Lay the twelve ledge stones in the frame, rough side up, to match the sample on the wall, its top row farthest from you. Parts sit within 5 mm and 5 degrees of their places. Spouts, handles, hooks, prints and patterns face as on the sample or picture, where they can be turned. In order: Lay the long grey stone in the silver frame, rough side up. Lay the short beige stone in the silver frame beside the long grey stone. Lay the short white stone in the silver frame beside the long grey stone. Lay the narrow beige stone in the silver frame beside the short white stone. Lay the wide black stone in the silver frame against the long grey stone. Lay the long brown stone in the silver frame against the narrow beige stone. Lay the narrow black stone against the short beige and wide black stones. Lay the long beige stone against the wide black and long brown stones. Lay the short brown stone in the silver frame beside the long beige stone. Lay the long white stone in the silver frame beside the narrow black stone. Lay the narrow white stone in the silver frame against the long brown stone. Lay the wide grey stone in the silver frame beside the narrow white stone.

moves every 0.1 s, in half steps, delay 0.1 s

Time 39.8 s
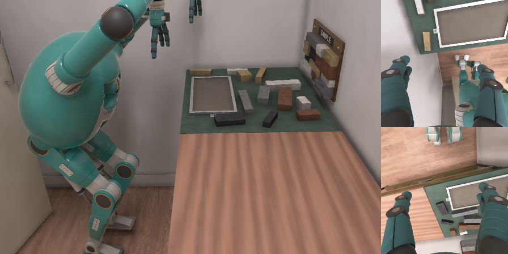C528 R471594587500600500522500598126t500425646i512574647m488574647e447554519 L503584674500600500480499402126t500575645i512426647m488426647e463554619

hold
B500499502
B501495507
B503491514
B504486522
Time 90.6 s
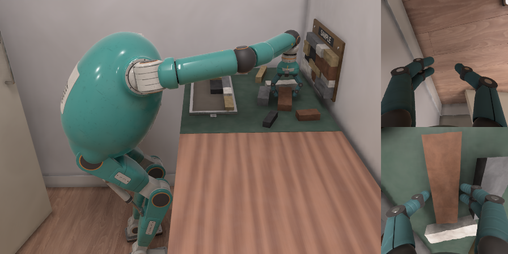C528 R599656609501600500403501524059t500462645i512538646m488538647e545597558 L377802685496600505474504403040t500529646i512472647m488472647e419690649

R500506500t500505500i500495500m500495500
R500502500t500505500i500499500m500499500
Rt500505499i500497499m500496499
Rt500514497i500489498m500489498
R500496500t500523493i500481496m500481496
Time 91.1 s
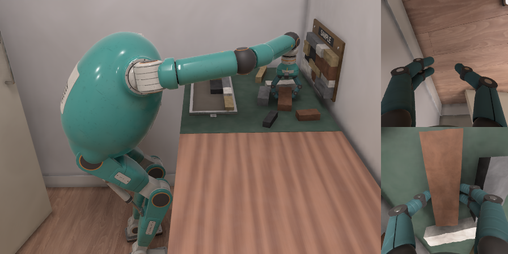C528 R599657609501600500403501524051t500467645i512535646m488535646e545599558 L377802685496600505474504403040t500529646i512472647m488472647e419690649

R500490500t500525493i500480496m500480496
R500474500t500526492i500479496m500479496
R498456500
R484440500i500479495m500479495e498462486
R467438498500498500500e498458472
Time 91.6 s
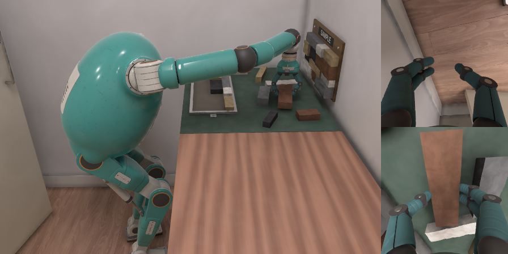C528 R598651609501600500403501524050t500467645i512534647m488534647e545595557 L377802685496600505474504403040t500529646i512472647m488472647e419690649

R447440497500496500500e501464460
R429450498500494502500e497470446
R413468498500492502500e496478440
R402484495500492502500e496482444
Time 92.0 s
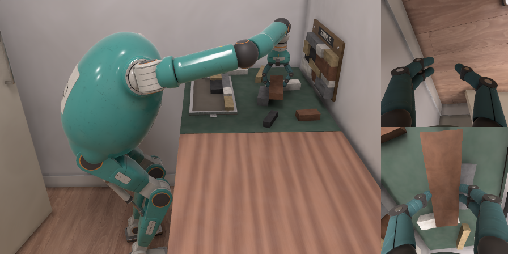C528 R586642609501600500402501520050t500467645i512534647m488534647e544589549 L377802685496600505474504403040t500529646i512472647m488472647e419690649

R400486495500492500500e493480448
R401490497500494500500e493482461
R399492498500494502500e494488469
R399492498500492502500e495490476
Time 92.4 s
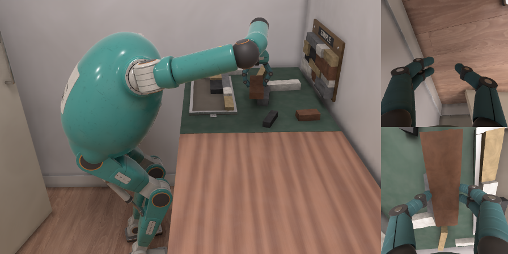C528 R565641608501600500401501515050t500467645i512534647m488534647e543586538 L377802685496600505474504403040t500529646i512472647m488472647e419690649

R400494495500492502500e494486483
R401498497498492502500e495486491
R401500497498492502500e497492496
R403500497500492502500e498492500
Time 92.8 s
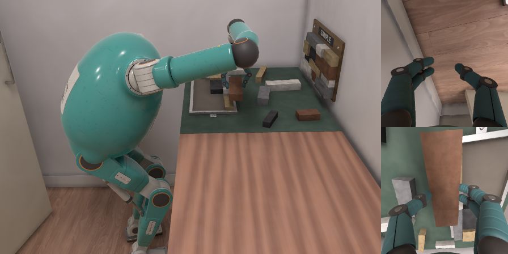C528 R543641608501600500400501509050t500467645i512534647m488534647e542584533 L377802685496600505474504403040t500529646i512472647m488472647e419690649

R413504496500494502500e499492504
R423506496500494502500e499494510
R441504498e500496512
R462502499500496500500e499494510
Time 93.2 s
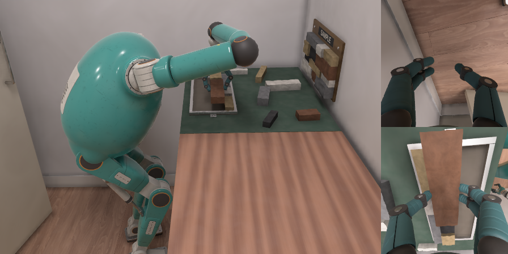C528 R525644607500600500400500504050t500467645i512534647m488534647e542583534 L377802685496600505474504403040t500529646i512472647m488472647e419690649

R482498500e499496508
R494494499e499498504
Re498496500
R500492500
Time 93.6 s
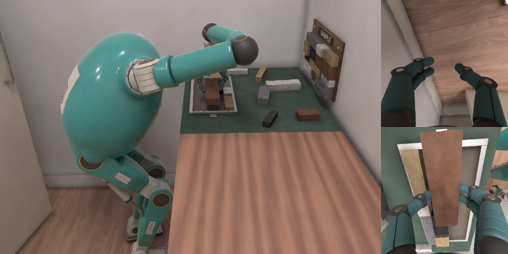C528 R521644607501600500400501503050t500467645i512534647m488534647e542582536 L377802685496600505474504403040t500529646i512472647m488472647e419690649

hold
R500494502
R499498508
R498500514
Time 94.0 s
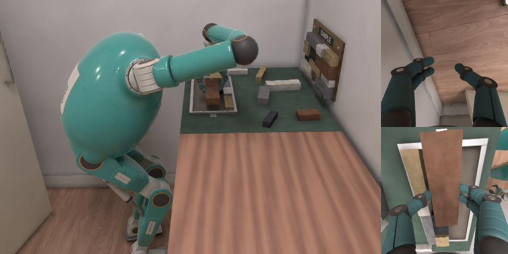C528 R521644607501600500400501503050t500467645i512534647m488534647e542582536 L377802685496600505474504403040t500529646i512472647m488472647e419690649

R498500512
R499502508
R500514502
R500526500
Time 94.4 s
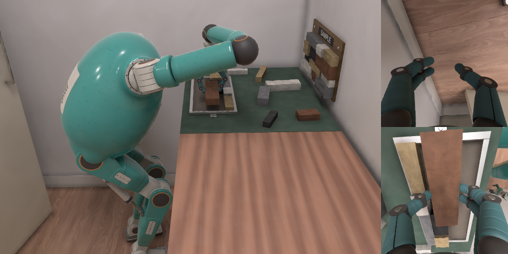C528 R521647610501600500400501503050t500467645i512534647m488534647e543584538 L377802685496600505474504403040t500529646i512472647m488472647e419690649

R498524502
R499514506
R501510504
R500518502t500519495i500484497m500484497
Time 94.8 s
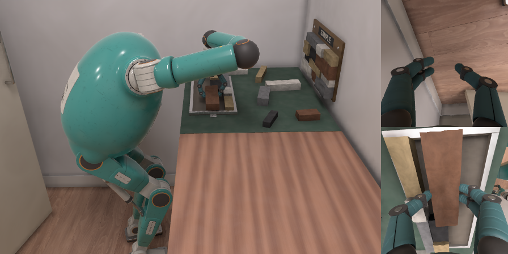C528 R521653610501600500400501503050t500467645i512534647m488534647e544587540 L377802685496600505474504403040t500529646i512472647m488472647e419690649

R500516498t500507499i500495499m500495499
R498506498t500499500i500501500m500501500
R500502498t500498500i500502500m500502500
Rt500497500i500503500m500503500
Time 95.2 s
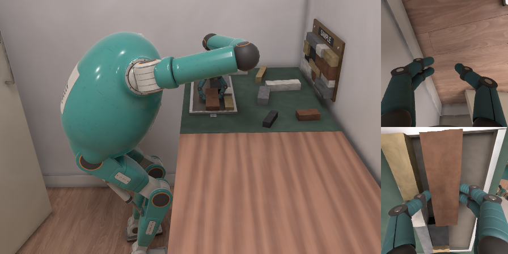C528 R521655610501600501400501503054t500465646i512535647m488536647e544589540 L377802685496600505474504403040t500529646i512472647m488472647e419690649

R500502498t500497500i500504500m500504500
Rt500495500i500504500m500504500
R500498498499502490500t500497500i500502500m500502500
R500494500499502480500e494474519
R500492500500500474500
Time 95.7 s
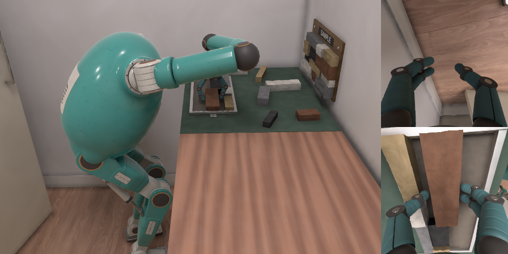C528 R521655610503600500400503504062t500461646i512539647m488539647e544588540 L377802685496600505474504403040t500529646i512472647m488472647e419690649

R502492500499500476500
R516494498498500486500
R530498500499500494500m500499500
R534500499i500497500
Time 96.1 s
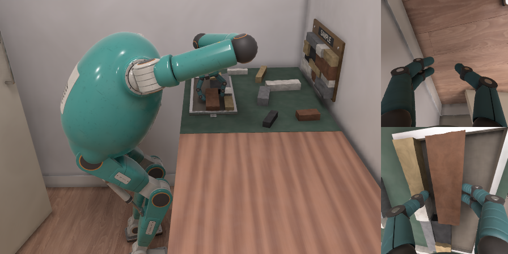C528 R522654610519598499402519503064t500460646i512541647m488541647e543583544 L377802685496600505474504403040t500529646i512472647m488472647e419690649

R530500498m500496500
R518500498i500496500
Ri500495499m500495499
Rm500494499
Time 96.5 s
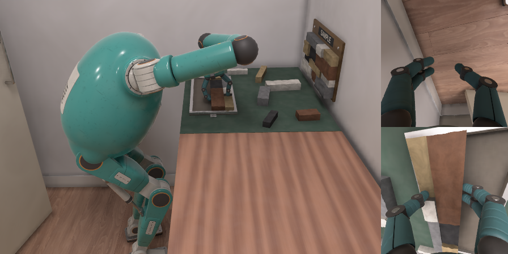C528 R528654610520598499402520504064t500460646i512541647m488542647e543584541 L377802685496600505474504403040t500529646i512472647m488472647e419690649

Ri500494499
R502500502
R496500501i500494500m500494500
R488494502i500494500m500494500
R490470501m500494500
R498450498t500504500i500499500m500498500
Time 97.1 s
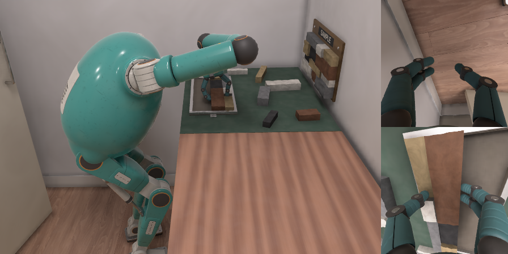C528 R527653610520598500402520504060t500460646i512537646m488538647e543584542 L377802685496600505474504403040t500529646i512472647m488472647e419690649

R511460490500502502500t500508500i500499500m500499500
R522482481501506504500t500507499i500495499m500495499
R538496467501510506500t500502500i500497500m500497500
R550500455501514506500t500505500i500495500m500495500e492504439
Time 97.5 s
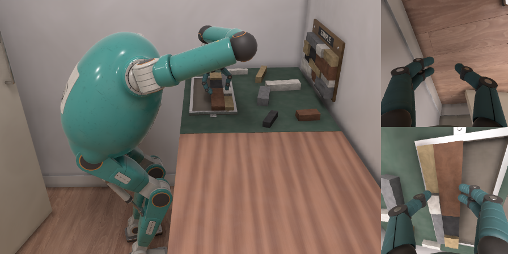C528 R528646608519598499402519506051t500466645i512535646m488534646e542580538 L377802685496600505474504403040t500529646i512472647m488472647e419690649

R561500445501516506500i500496501m500496501e487502431
R569496440501518508500i500496500m500496500
R574496437501520508500t500505499i500496500m500496500
R574498437501520508500t500514496i500489497m500489497
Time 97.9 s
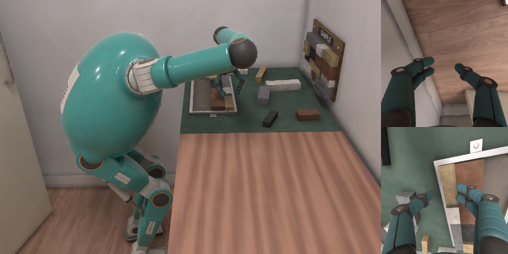C528 R543645594512599498403512520041t500471645i512529646m488529647e538583519 L377802685496600505474504403040t500529646i512472647m488472647e419690649

R572500436501520508500t500503500i500498500m500498500
R574502435501520508500t500496501i500501501m500502501
R574504435503520508500t500492502
R570506438503520506500e483504466
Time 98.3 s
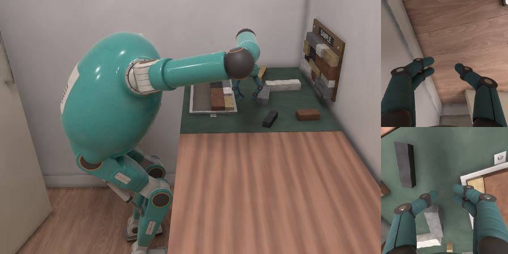C528 R557645582506600498406507532032t500476644i512525646m488525646e535585511 L377802685496600505474504403040t500529646i512472647m488472647e419690649

R565506443503518506500m500501500
R556506452503514506500
R544506464501512504500
R531504474500508502500
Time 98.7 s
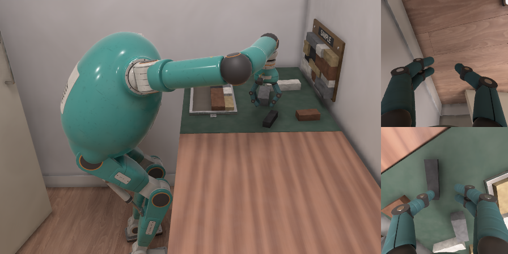C528 R571647569501600500411501545039t500472645i512527647m488527647e533587505 L377802685496600505474504403040t500529646i512472647m488472647e419690649

R515502488500504500500
hold
R500500500
hold
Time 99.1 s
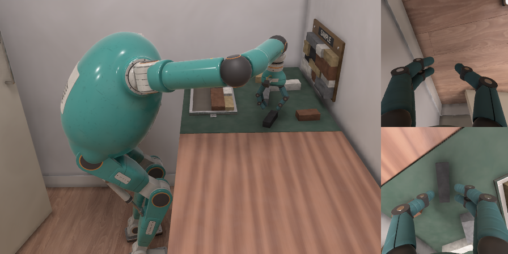C528 R575647565500600500412500548039t500472645i512527647m488527647e533588504 L377802685496600505474504403040t500529646i512472647m488472647e419690649

R500502500
R502520498
R503538495i500499500m500499500
R501542496t500504499i500496499m500497499
R500536500t500503500i500496500m500496500
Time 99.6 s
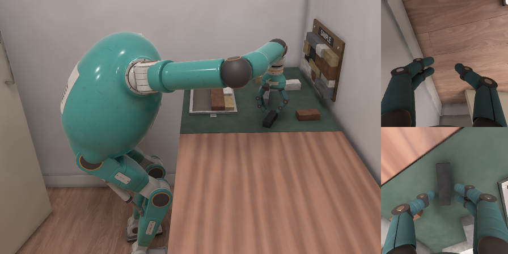C528 R575651565500600500412500548039t500472645i512527647m488527647e533589504 L377802685496600505474504403040t500529646i512472647m488472647e419690649

R500526500t500504500i500495500m500495500
R500516500t500504500i500496500m500496500
R500506500t500504500i500495500m500495500
Rt500504500i500499500m500495500
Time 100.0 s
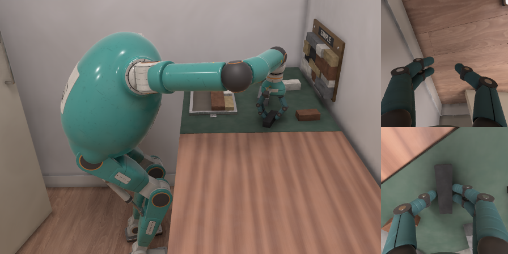C528 R575657565500600500412500548030t500476645i512522647m488523647e533592504 L377802685496600505474504403040t500529646i512472647m488472647e419690649

Rt500499500i500501500m500495500
Rt500505499i500495499m500496499
R500496500t500515495i500488496m500490496
R498488502t500524490i500482493m500484493
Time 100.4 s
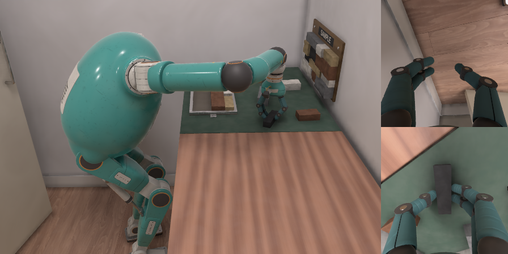C528 R575658565500600500412500548026t500477645i512520647m488520647e533592504 L377802685496600505474504403040t500529646i512472647m488472647e419690649

R492474513500498500500t500524489i500482493m500483493
R482462529500496500500t500524489i500481493m500482493e502478512
R470452546500494500500t500523490
R460446562500492500500
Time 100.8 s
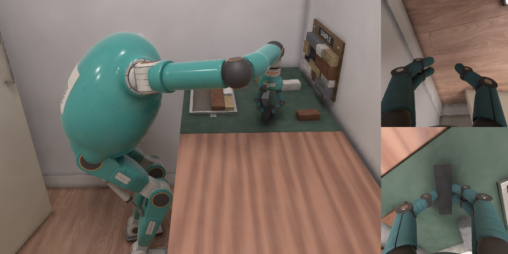C528 R573652569500600500411500546023t500479645i512519646m488519646e533590505 L377802685496600505474504403040t500529646i512472647m488472647e419690649

R450452577500490500500
R445464586500488500500
R442478591500488500500e520480562
R441490589500488500500
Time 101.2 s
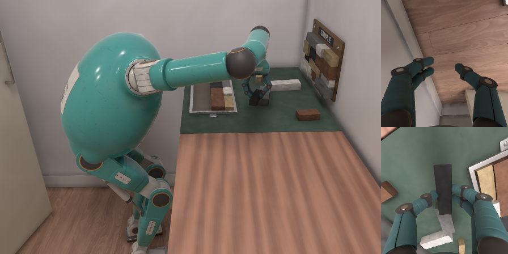C528 R560642589500600500408500538023t500479645i512519646m488519646e538584518 L377802685496600505474504403040t500529646i512472647m488472647e419690649

R441494589500488500500
R443496588500488500500
R442496591500488500500e513490583
R442498591500488500500e508488588
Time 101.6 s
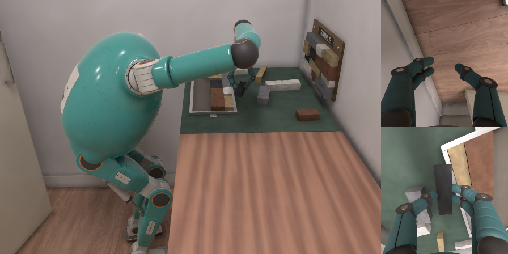C528 R548641609501600500404501530023t500479645i512519646m488519646e542583535 L377802685496600505474504403040t500529646i512472647m488472647e419690649

R442498591500488502500e504494590
R443500588500488502500e500498589
R443500588502488500500e494498590
R443502588502488500500e488498588
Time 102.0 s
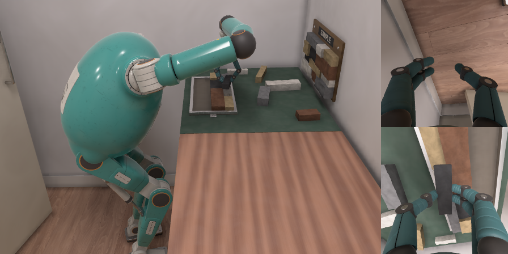C528 R537641626500600499402500522023t500479645i512519646m488519646e542582550 L377802685496600505474504403040t500529646i512472647m488472647e419690649

R441504589500488500500e481500595
R441504589500488500500e475502596
R444504590502488500500e470504591
R445504588502488500500e464506590
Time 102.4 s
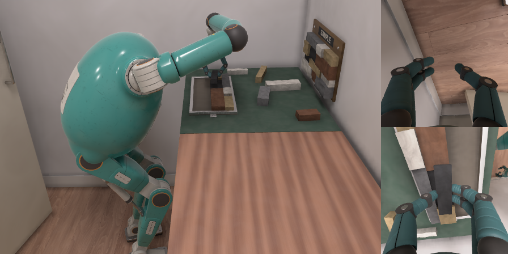C528 R523643648500600500401500512023t500479645i512519646m488519646e536582576 L377802685496600505474504403040t500529646i512472647m488472647e419690649

R448506580500488500500e461508582
R455508569500490500500e461510572
R467508553502492500500e469504551
R479506535e478504533
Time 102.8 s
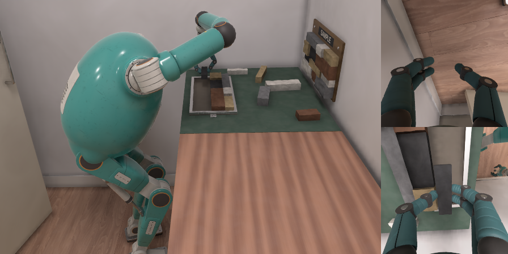C528 R513644664500600499400500504023t500479645i512519646m488519646e528584591 L377802685496600505474504403040t500529646i512472647m488472647e419690649

R488502518502498500500
hold
hold
hold
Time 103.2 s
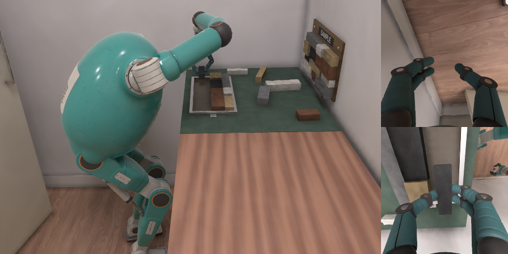C528 R511645666500600500400500503023t500479645i512519646m488519646e527584593 L377802685496600505474504403040t500529646i512472647m488472647e419690649

R498506500500500502500
R496516503
R496528503498500502500
R498536500
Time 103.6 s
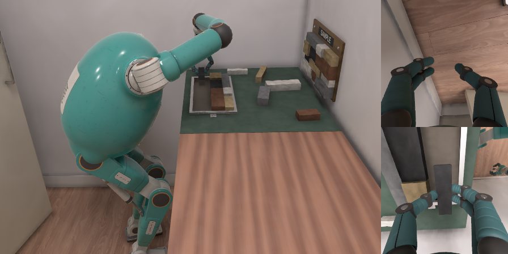C528 R511647666499600500400499503023t500479645i512519646m488519646e527585594 L377802685496600505474504403040t500529646i512472647m488472647e419690649

R500536500
R500534502t500518493i500486495m500486495
R501524506t500506498i500495499m500495499
R501514508t500499500i500501500m500501500
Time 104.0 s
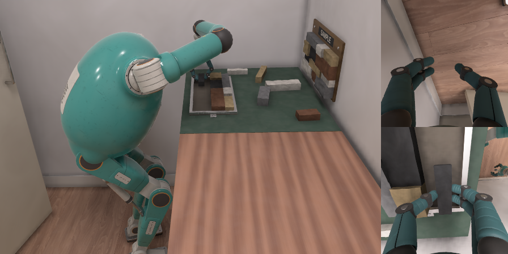C528 R511655667498600499400498503023t500479645i512519646m488519646e528590595 L377802685496600505474504403040t500529646i512472647m488472647e419690649

Rt500498500i500502500m500502500
Rt500497500i500503500m500503500
Ri500503500m500503500
R500500500500500498500
R498498500500500484500i500502500m500502500
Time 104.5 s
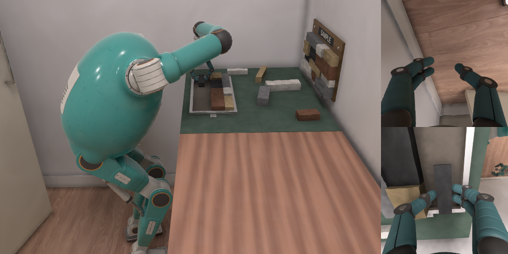C528 R511656668499600499400499503031t500475645i512523647m488523647e527591595 L377802685496600505474504403040t500529646i512472647m488472647e419690649

R496494501500500470500t500499500i500502500m500502500e476462517
R494492501499500462500
R494492499499500462500
R496494499499500462500t500499500
